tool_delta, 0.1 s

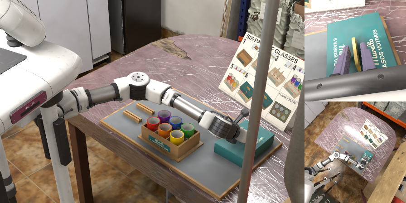R 357 1089 1349, 56 60 57, 71 0 -70, 22. Base. Camera 1175, -1 57 82, 100 1 0

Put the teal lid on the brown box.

R500501502500500500481
